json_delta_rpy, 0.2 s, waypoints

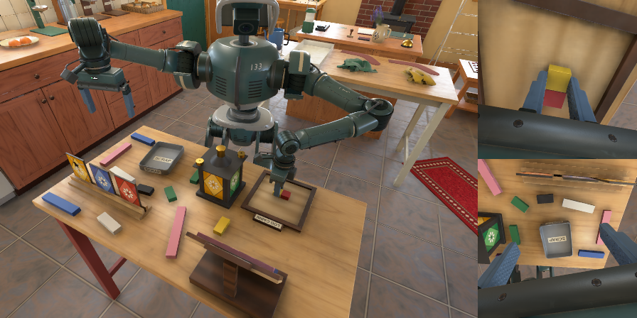R 440 -320 1121, 0 0 -100, 0 -100 0, 110. L 380 196 830, 0 0 -100, -95 30 0, 28. Base. Camera 1040 135 1510, -76 -10 -64, -16 99 3

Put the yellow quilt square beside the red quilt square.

{"right": {"position": {"x": -0.1, "y": -0.1, "z": -0.1}}, "left": {"position": {"x": -0.2, "y": 0.2, "z": 0.0}, "grip": 0.00}}
